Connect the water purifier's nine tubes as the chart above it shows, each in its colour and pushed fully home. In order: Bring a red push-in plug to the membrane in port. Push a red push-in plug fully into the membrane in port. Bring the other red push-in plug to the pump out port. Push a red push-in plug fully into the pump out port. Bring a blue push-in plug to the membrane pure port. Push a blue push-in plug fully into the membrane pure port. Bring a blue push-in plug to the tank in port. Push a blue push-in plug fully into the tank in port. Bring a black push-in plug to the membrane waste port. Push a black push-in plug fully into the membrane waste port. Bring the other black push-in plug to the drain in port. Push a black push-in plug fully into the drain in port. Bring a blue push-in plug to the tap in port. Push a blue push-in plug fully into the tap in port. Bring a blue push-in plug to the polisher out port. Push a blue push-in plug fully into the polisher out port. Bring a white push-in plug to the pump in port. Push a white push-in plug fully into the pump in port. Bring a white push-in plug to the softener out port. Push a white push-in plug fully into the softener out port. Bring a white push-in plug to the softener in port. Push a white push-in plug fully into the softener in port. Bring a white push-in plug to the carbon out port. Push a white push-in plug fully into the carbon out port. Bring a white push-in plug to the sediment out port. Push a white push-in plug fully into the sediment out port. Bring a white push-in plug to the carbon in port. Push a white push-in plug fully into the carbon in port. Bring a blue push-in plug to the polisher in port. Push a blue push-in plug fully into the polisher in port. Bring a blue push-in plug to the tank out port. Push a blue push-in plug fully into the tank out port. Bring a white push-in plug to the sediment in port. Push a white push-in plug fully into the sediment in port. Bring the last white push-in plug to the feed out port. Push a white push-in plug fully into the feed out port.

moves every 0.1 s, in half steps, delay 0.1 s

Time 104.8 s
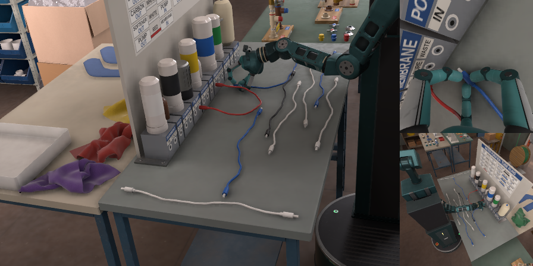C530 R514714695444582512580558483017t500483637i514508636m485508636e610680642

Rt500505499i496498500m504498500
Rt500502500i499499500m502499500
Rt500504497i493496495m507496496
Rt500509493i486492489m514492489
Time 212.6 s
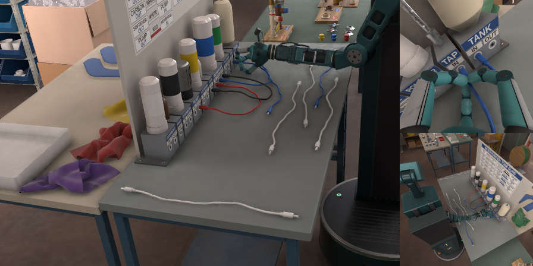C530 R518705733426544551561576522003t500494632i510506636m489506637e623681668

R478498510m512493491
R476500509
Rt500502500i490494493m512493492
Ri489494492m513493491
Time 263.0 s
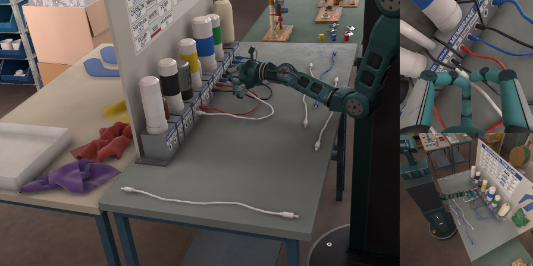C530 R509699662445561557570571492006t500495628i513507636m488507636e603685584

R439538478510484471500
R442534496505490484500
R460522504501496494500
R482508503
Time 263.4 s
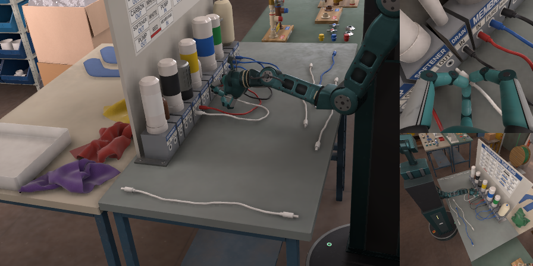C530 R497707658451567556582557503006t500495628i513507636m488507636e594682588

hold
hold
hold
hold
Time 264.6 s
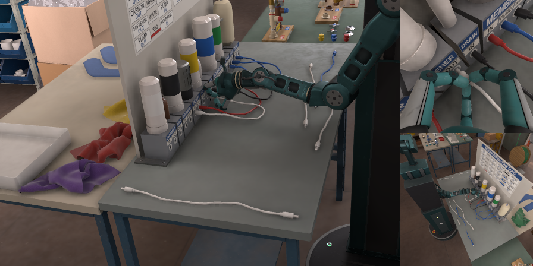C530 R491708660451567555582557504006t500495628i513508636m488507636e588679591

hold
hold
R497496498502494508500
R498494496506490517500
R498492496508488521500
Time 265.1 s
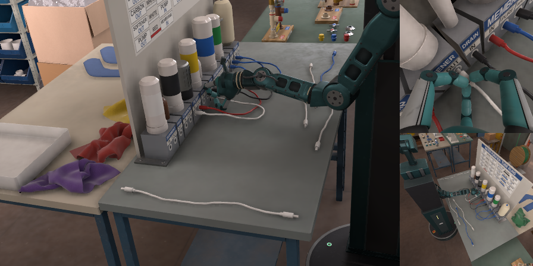C530 R491707660447565555580560507006t500495628i513508636m488507636e589679591

R498492496508488521500t500500502
R497492498505492515500
Rm513492489
R496498500501498503500
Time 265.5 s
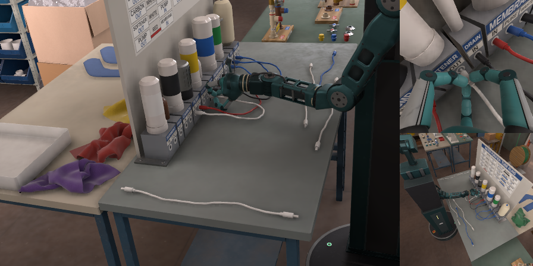C530 R491706660436555554571568515007t500494629i513508637m488507636e592681591

Rt500501500i487492489
R498498499m513493489
hold
hold
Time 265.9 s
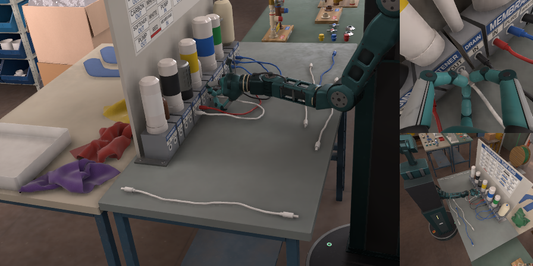C530 R491706660435555553571569515007t500494630i513508637m488507636e592681591

Rm512493490
R496498500t500502499i485491487m514491488
R490498501502500504500t500504498i483490485m517490485
R486500501502502508500t500504497i482489484m517490484
R487500502
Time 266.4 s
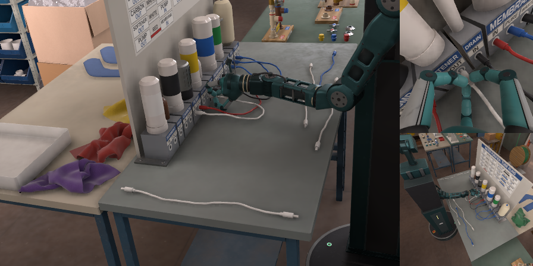C530 R490706660435554554570569515007t500494629i513508636m488507636e592680591

hold
R493498500502500501500t500503499
hold
hold
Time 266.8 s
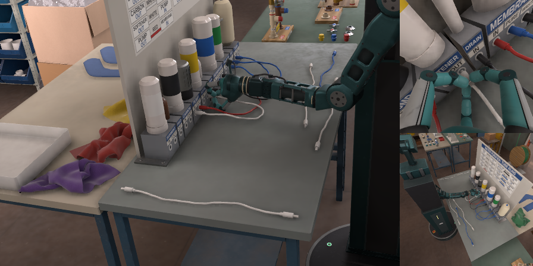C530 R490706660434552555569571515006t500495628i513508636m488507636e591680591

hold
R494498499t500502500i486492489m514492489
R495498497500500500500t500501500i495497497m505497497
Rt500499500i500500501m499500500
Rt500498500i501501500
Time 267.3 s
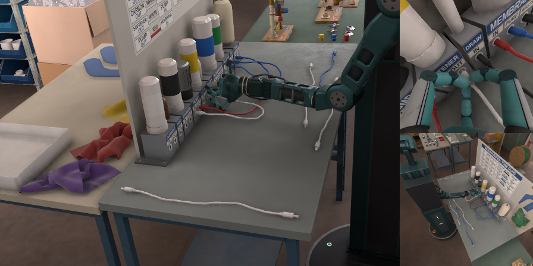C530 R490706660435552556569571515006t500495628i513508637m488507636e591680591

Rt500497500i502501500m498501500
Rt500497500i502501499m498501500
Rt500496500i503502499m496502500
R503500499
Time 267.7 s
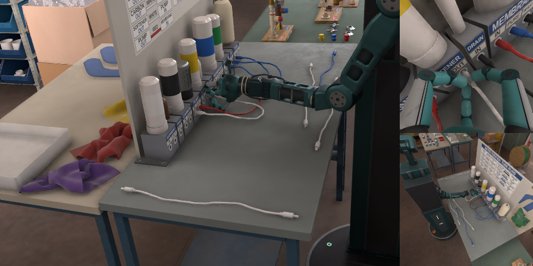C530 R489706660435551555569571515012t500492628i516509637m486508636e591680591

R508502498502496504500i503501500
R514500497504492509500i501501500
R516500496505490512500t500495504i499500500
R515498498503490511500t500493506
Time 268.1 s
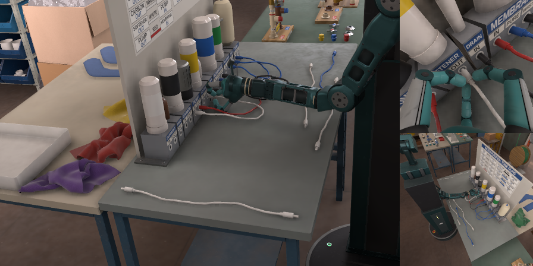C530 R491706659430548554565574519018t500490628i519511636m483510636e593681590

R512498500503494507500t500493507
Rt500495505
Rt500497503
hold
hold
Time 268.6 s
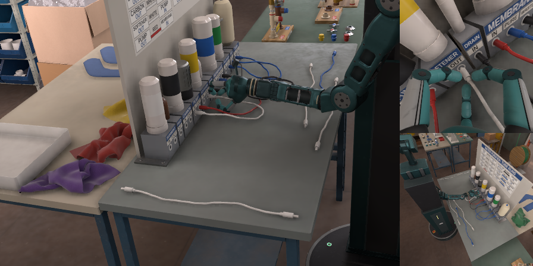C530 R492705659427544552561576522023t500481636i517510636m483510636e595682590

Rt500503500i497499500m503499500
Rt500505500i496498500m504498500
Ri496498500
Rt500504500i496498500m504498500
Rt500504500i496498500m504498500
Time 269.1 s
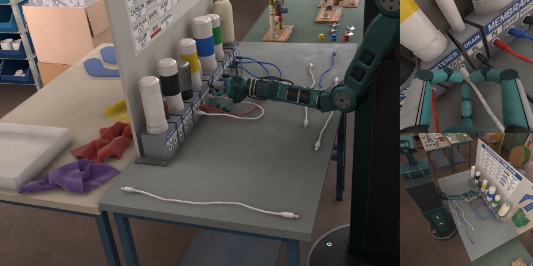C530 R492705659427544552561576522015t500485636i514508636m486508636e595682590

Ri496498500m504498500
Rt500499500i499500500m501500500
Rt500504497i493496495m507496495
Rt500510493i485491488m515491488
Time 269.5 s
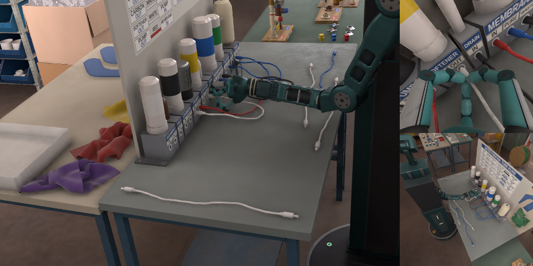C530 R493705659427544552561576522009t500488636i511507637m489506637e595682590

Rt500512492i484491486m516491486
Ri484491486m516491486
Rt500505497i485492488m515491488
Rt500504498i486492489m514492489
Ri486492490
Rm514492490
Rt500504498i487493490m513493490
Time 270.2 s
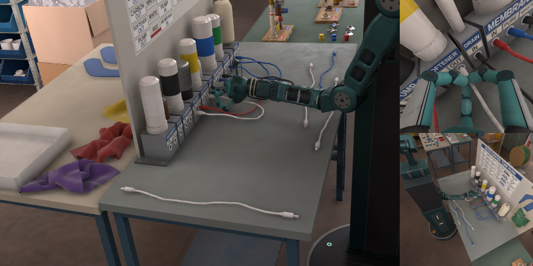C530 R493705659427544552561576522003t500494632i510506636m490506636e595682590

R497500501t500503499i488493491m512493491
R492500502i489494492m511494492
R486498503t500502500i490494493m510494493
R483498506t500501501i491495494m509495494
R477498507
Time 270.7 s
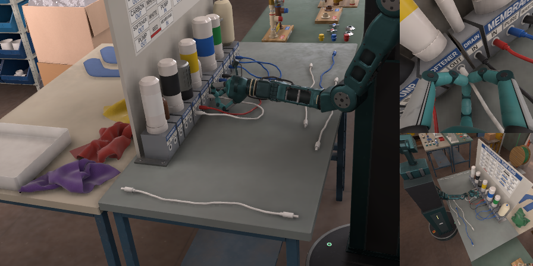C530 R492706659427544552561576522003t500495632i510506637m490506637e594681591

R474498508t500500501i492495495m508495495
R472498509
hold
Rt500501500i491495495m509495495
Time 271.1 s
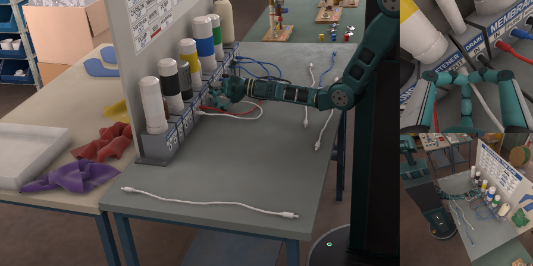C530 R491705660427544552561576522004t500494633i511506636m490506636e593680592

Rt500502499i489494493m511494493
Rt500503499i488493493
Rm512493493
Rt500504498i487493492m513493492
R484498504t500503498
R499494497499498502500t500499500i492495495m508496495
R514486488t500492503i500500499m500500499
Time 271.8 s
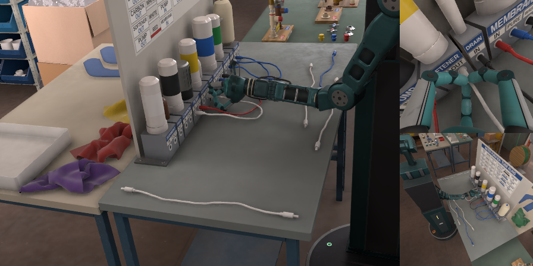C530 R491705659427544552561576522003t500494633i511506636m490506636e592680592

R529472478499500502500t500487504i505503500m494503500
R536456463497502505500i506504499m493504499
R522446448495506509500
R494448436491508511500m497502500
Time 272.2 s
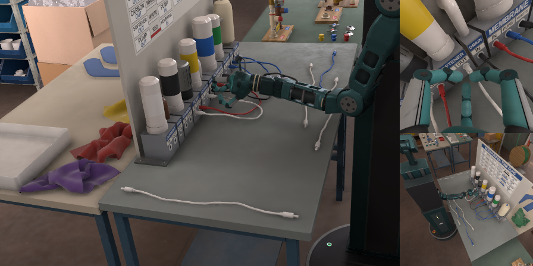C530 R496699654426543551559578520018t500483636i515509636m485509636e599684587

R471462427488508512500t500499500
R463480422488508509500
R464496416485508505500
R470500417485506502500
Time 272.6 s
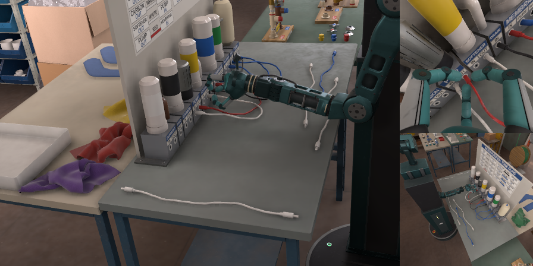C530 R490692638426542552555583510022t500481636i517510636m483510636e601685579

R480502437487504499500
R484504456490502497500
R488504465491502495500
R490504466491502495500
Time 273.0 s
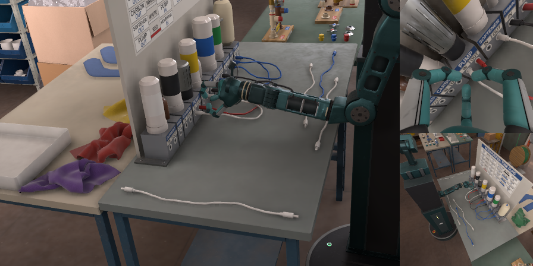C530 R486693625428547551555583501022t500481636i517510636m483510636e600685576

R488502462490502497500
R483502443487502495500
R477502421482502491500
R474500410478500487500
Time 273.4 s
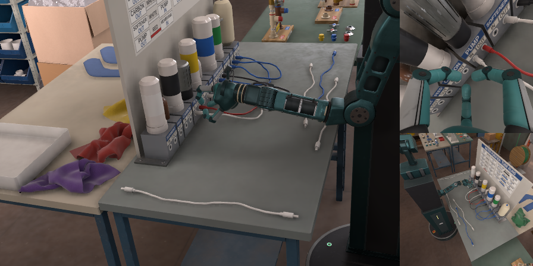C530 R483693615431554548558581493022t500481636i517510636m483510636e598685574

R474498410476500486500
R473496412475500483500
R472492414475498483500
R470488417475498483500
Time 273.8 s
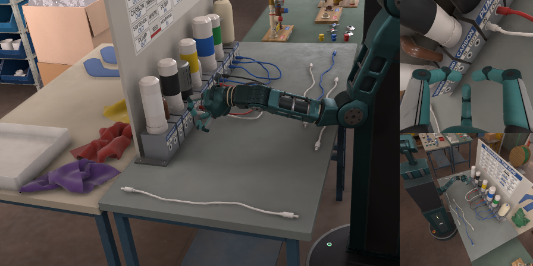C530 R477693596438569537566572479022t500481636i517510636m483510636e591683570

R467486422475498483500
R468488437479498485500
R475490455487498487500
R487494478492498493500
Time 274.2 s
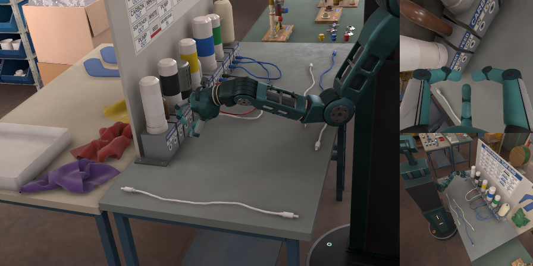C530 R471691580446580524574560469022t500481636i517510636m483510636e579678566

R497496493
hold
hold
B501500500
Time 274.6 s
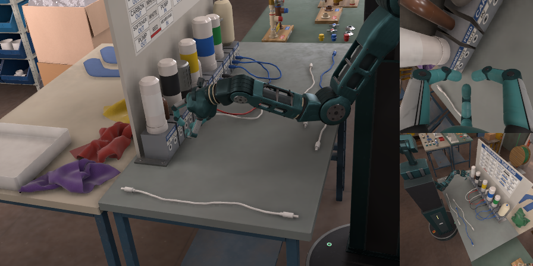C530 R470691578447582522576557469022t500481636i517510636m483510636e576676565

B507500500
B519500500
B534500501
B546500501
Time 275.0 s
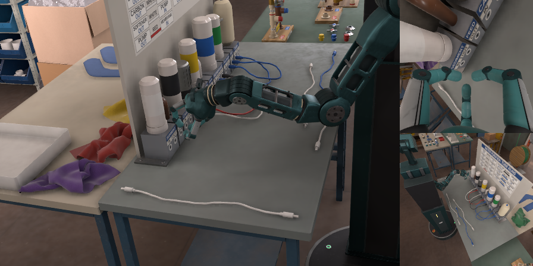C530 R469690575447582522575557468022t500481636i517510636m483510636e575676562

B555500501
B560500502
B562500502
B560500502
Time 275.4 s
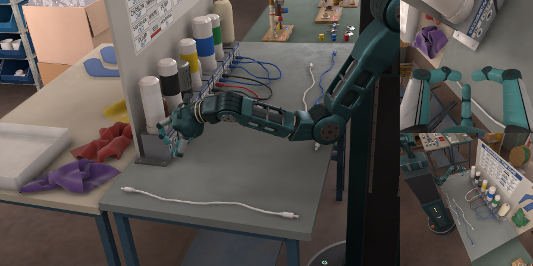C530 R459691551447582522576558469022t500481636i517510636m483510636e567676542

B555500501
B547500501
B535500501
B522500501
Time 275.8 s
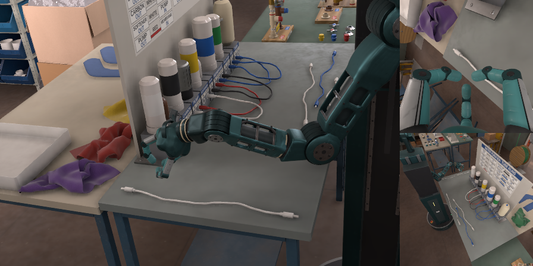C530 R451691529447582522576558469022t500481636i517510636m483510636e558676519

hold
hold
hold
hold
